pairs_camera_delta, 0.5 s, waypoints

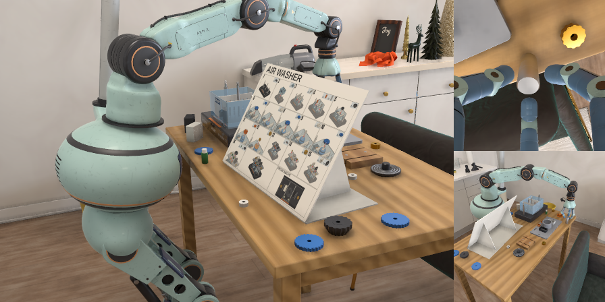R 350 -182 1736, 4 94 34, 55 -31 78, 35, tips 0 -26 146, 22 13 147, -22 13 147. Base. Camera 496, -4 -94 -34

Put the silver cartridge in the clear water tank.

position x=+1 y=+2 z=+0 grip=-2 thumb thumb_x=+0 thumb_y=+2 thumb_z=+0 index index_x=-2 index_y=-1 index_z=-1 middle middle_x=+2 middle_y=-2 middle_z=-1
